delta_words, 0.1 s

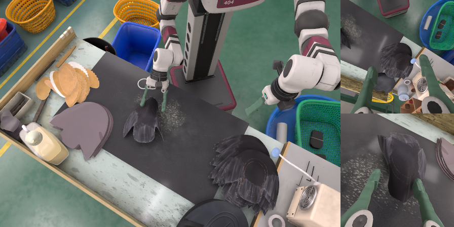R -69 952 425, -20 68 -71, -96 0 27, 79. L 301 687 299, 0 100 0, 97 0 25, 100. Camera 993, 0 93 38, 100 0 0

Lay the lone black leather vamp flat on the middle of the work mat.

R right 0 tipaway 0 L right 0
